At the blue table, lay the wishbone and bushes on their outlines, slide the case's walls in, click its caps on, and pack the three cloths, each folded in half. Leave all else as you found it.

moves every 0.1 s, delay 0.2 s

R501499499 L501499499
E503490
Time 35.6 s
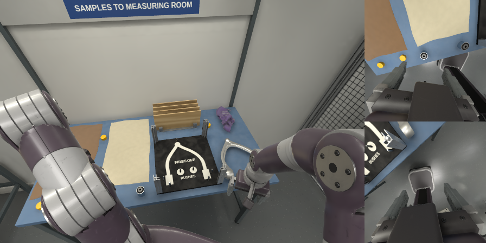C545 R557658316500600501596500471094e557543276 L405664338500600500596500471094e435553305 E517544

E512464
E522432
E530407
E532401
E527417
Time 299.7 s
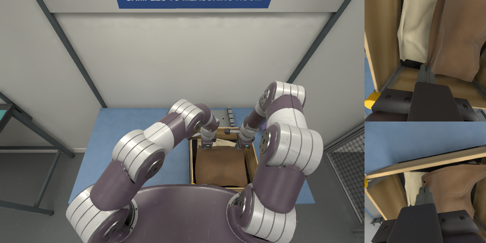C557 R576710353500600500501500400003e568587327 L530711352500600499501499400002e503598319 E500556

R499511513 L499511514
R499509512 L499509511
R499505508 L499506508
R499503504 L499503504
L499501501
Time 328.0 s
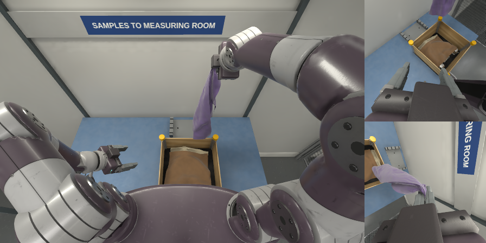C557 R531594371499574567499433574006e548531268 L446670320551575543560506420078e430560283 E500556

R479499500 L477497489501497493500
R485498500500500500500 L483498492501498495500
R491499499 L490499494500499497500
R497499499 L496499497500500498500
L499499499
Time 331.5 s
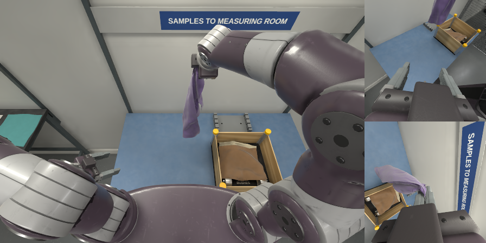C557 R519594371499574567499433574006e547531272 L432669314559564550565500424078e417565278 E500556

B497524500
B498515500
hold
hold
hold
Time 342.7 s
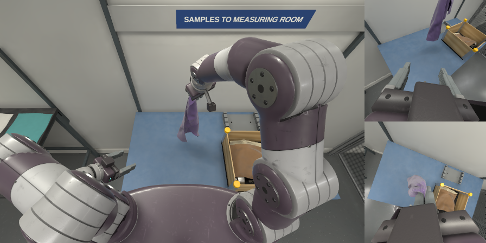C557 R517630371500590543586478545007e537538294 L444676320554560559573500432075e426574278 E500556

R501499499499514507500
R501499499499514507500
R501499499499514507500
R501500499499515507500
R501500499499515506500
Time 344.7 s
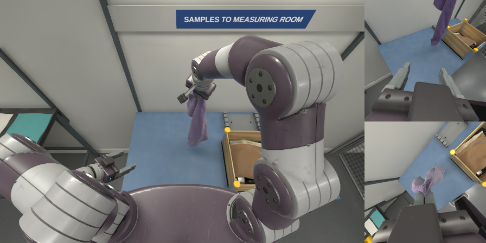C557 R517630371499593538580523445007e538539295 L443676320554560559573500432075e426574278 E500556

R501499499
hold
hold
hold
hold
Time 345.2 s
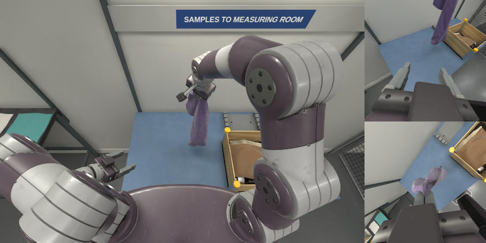C557 R517630371499593537577524442007e538539295 L443676320554560559573500432075e426574278 E500556

hold
hold
hold
hold
hold
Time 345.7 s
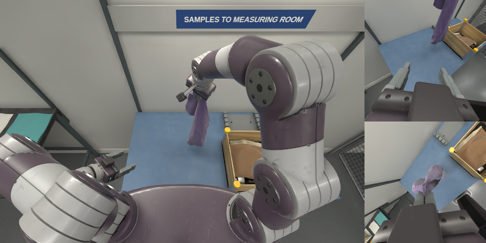C557 R517630371499593537578524442007e538539295 L443676320554560559573500432075e426574278 E500556

hold
hold
hold
hold
hold
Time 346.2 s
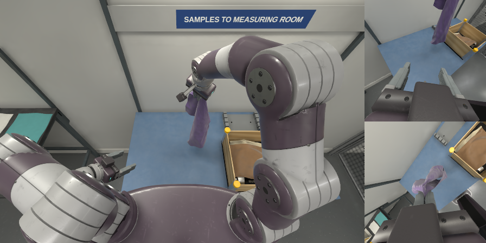C557 R517630371499593537578524442007e538539295 L443676320554560559573500432075e426574278 E500556

hold
hold
hold
hold
hold
hold
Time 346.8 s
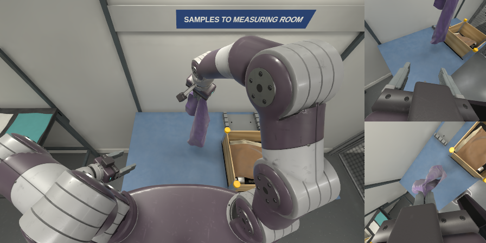C557 R517630371499593537578524442007e538539295 L443676320554560559573500432075e426574278 E500556

hold
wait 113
L502499503499501500485
L505499508499502500487e500498509
L509498516499504501500e500496517
Re500502500 L512498523499506503500e502494525
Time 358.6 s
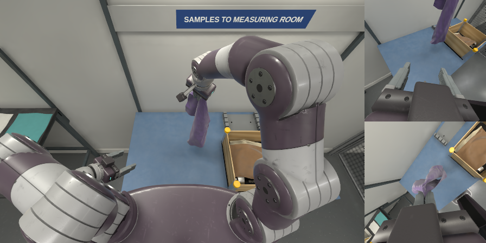C557 R517630371499593537578524442007e538539295 L444676321555560558573500432075e426574278 E500556

L516498530498508503500e507494529
L519497535498509503493e513496529
L520495537498509503500e515496527
L520496536498509503500
L520496537498509503500
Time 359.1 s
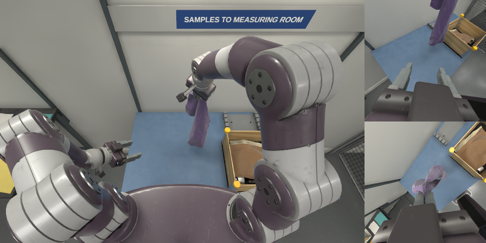C557 R517630371499593538578524442007e538540295 L451676334559565549564500423067e429572291 E500556

L521496536498510503503
L523496534499510503500
L525496532500510502500
L528496529500511502500
L532496528500513501500
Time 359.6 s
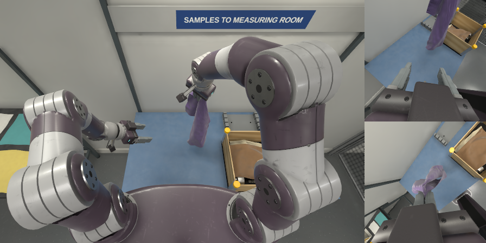C557 R517631371499593537578524442007e538540294 L461675354562570535550499413070e437573304 E500556

L534496526500513501500
L534497525500513501497
L534497525501513500500
L534496524501512500500
L531496521500511500500
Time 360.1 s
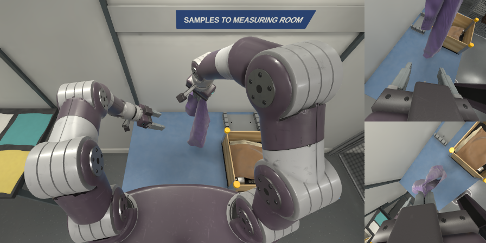C557 R517631371499593538578524442007e537540294 L478674369567572519528499404067e445577317 E500556

L525497518500509500500
L518498513501507500500
L511498507501504500500
L505498502
hold
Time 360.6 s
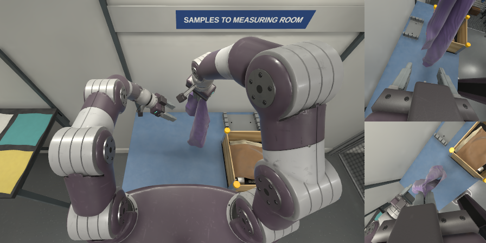C557 R517631370499593537578524442007e537540294 L492673379569572506510499400067e453583325 E500556

hold
hold
hold
hold
L500499499
L499499499
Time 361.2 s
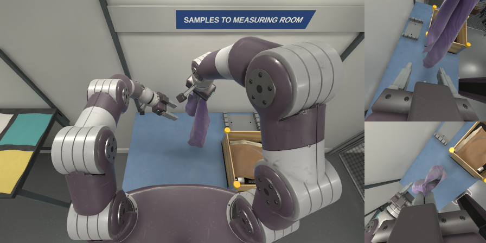C557 R517631370499593537578524442007e537540294 L493672380569572506509500400067e454584326 E500556

hold
hold
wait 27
L504499499500501500497
L507499499500501500495
L513500500
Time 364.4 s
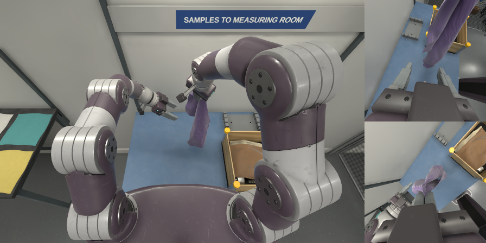C557 R517631370499593537578524442007e537540294 L493672381569572506509500400067e453584326 E500556

L519501500500500500497
L524501500
L527501500500500500497
L526501501
L522501501
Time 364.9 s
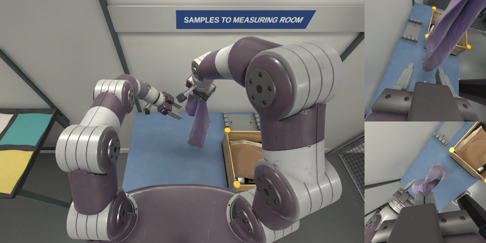C557 R517631370499593537578524442007e537540294 L501673381569572505508499400059e458585327 E500556

L515500500501500500500
L509500499
L504499499
hold
hold
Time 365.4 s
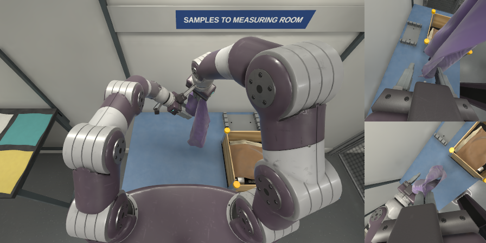C557 R517631370499593537578524442007e537540294 L511674382569572505508500400056e463587327 E500556

hold
L500499499500500500460
L500499499500500500460
L500499499500500500460
L500499499500500500490
L500499499500500500495
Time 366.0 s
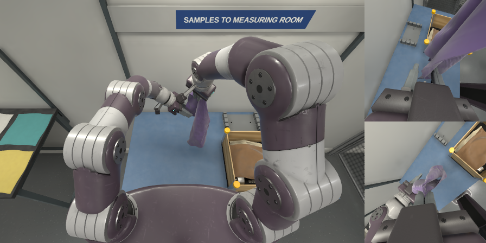C557 R517631370499593537578524442007e537540294 L511674382569572505508500400019e463587327 E500556

L500499498500500500495
hold
hold
L500499499
hold
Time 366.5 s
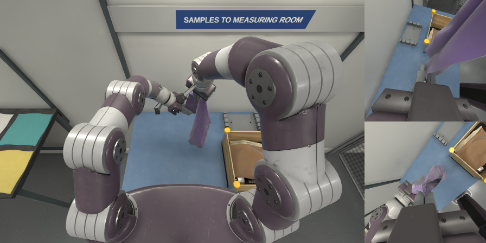C557 R517631370499593537578524442007e537540294 L511674382569572505508500400006e463587327 E500556

hold
hold
hold
hold
hold
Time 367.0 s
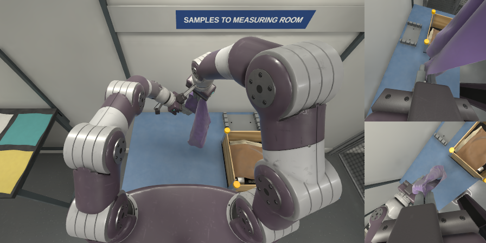C557 R517631370499593537578524442007e537540294 L511674382569572505508500400006e463587327 E500556

hold
hold
hold
hold
hold
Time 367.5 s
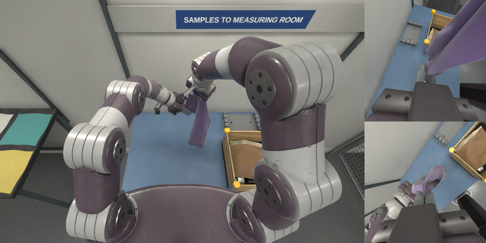C557 R517631370499593537578524442007e537540294 L511674382569572505508500400006e463587327 E500556

hold
hold
hold
hold
hold
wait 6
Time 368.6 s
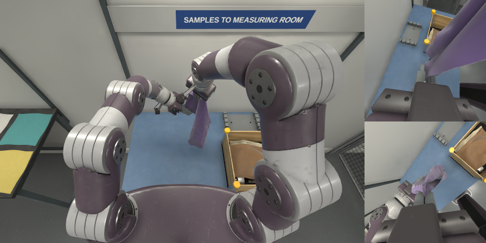C557 R517631370499593537578524442007e537540294 L511674382569572505508500400006e463587327 E500556

hold
hold
hold
hold
hold
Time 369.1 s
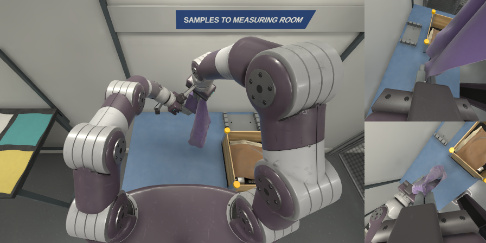C557 R517631370499593537578524442007e537540294 L511674382569572505508500400006e463587327 E500556

hold
hold
hold
hold
hold
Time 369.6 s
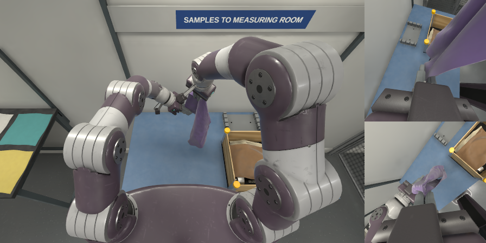C557 R517631370499593537578524442007e537540294 L511674382569572505508500400006e463587327 E500556

hold
hold
hold
hold
hold
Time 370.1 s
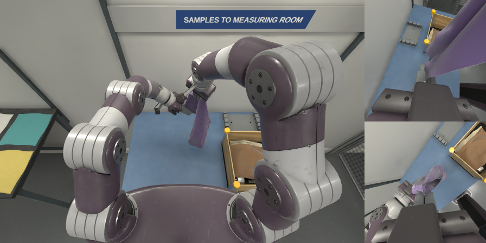C557 R517631370499593537578524442007e537540294 L511674382569572505508500400006e463587327 E500556

hold
hold
hold
hold
hold
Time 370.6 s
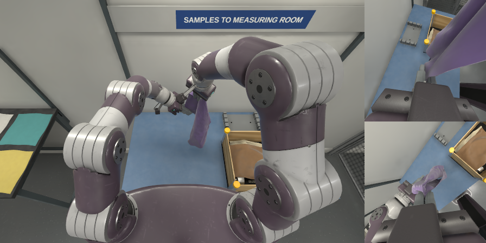C557 R517631370499593537578524442007e537540294 L511674382569572505508500400006e463587327 E500556

hold
hold
hold
hold
hold
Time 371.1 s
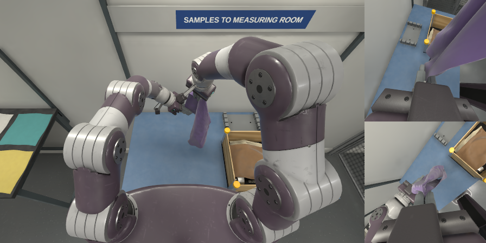C557 R517631370499593537578524442007e537540294 L511674382569572505508500400006e463587327 E500556

R500499498500499500500 L499498498
R501499498499497499500 L497497497500500501500
R501499497499493498500 L494495496500500503500
R502500495499489497500 L492494495500501504500
R502500494498487496500 L490491494500501504500
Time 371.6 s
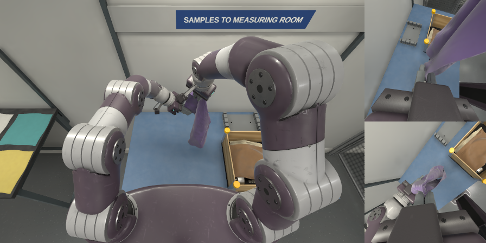C557 R517631370499593537580523444007e537540294 L510673382569573505508500400006e463586327 E500556

R502499494498485495500 L489490493500500505500
R502500494498484495500 L488490493500500505500
R503500494498484495500 L488491493500501505500
R503500494497483495500 L488490493499501506500
R503500494497483495500 L489490493499501506500
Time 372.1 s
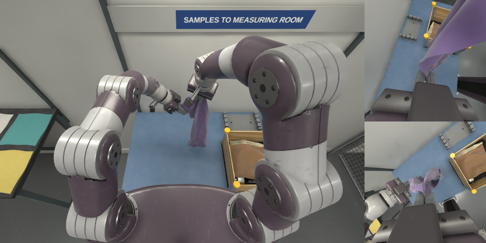C557 R518631368497594533593514466007e538539294 L505669379562578505507500400006e462579324 E500556

R503500494498483495500 L489490493500501506500
R503499494498483495500 L488490493500501505500
R503499493498484495500 L488490492500501505500
R502499494498484495500 L488490492500500506500
R502500494498484495500 L488490493499500506500
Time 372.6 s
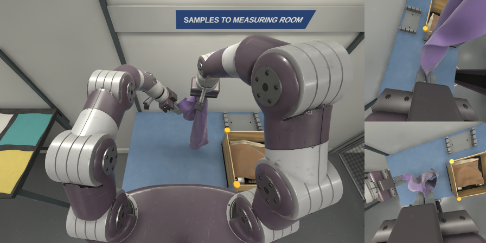C557 R519631365497596528600504496007e539539293 L498664376554584504506501400006e461572321 E500556

R503500494498483495500 L488490493499501506500
R504500494497483495500 L488490493500501505500
R503499494497484495500 L488490493500501505500
R503499494498484495500 L489490492499500506500
R503499494498484496500 L490490491499500506500
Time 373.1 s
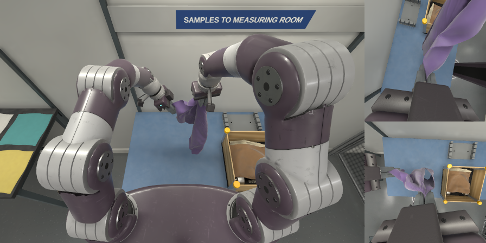C557 R521632363498597523596496526007e539539294 L492659373546589503505501400006e460566317 E500556

R503500493498483497500 L492488490500501506500
R503500493498483497500 L493488490500501506500
R503500493497483498500 L494487489500501506500
R503499493497483498500 L495487488500501506500
R503499493497483498500 L496487487499501507500
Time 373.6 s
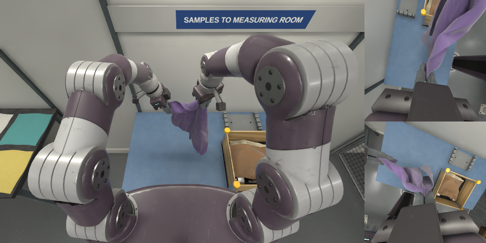C557 R522632360499598519584491554007e540538293 L487654368536593502504501400006e460560312 E500556

R503499492497483498500 L496487487499500507500
R503500493498484499500 L495487488500500506500
R504500493498483499500 L495486488500501506500
R504500492497483498500 L495486487499501507500
R503499492497483498500 L495486487499501507500
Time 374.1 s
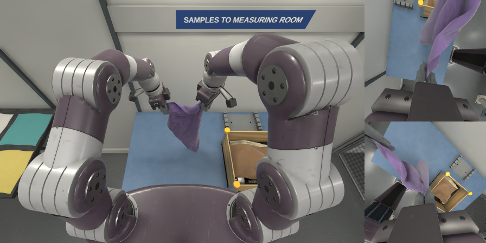C557 R524632357497599513563492577007e541538293 L485647363525597502504501400006e461553305 E500556

R503499493497483498500 L496487488500501506500
R503500493497483498500 L496487488500501506500
R503500493497483498500e500502502 L495487488500500507500e502488491
R504499492497483499500e501502499 L495487487499500507500e502486492
R504499493498483499500 L495487487499501506500e502488491
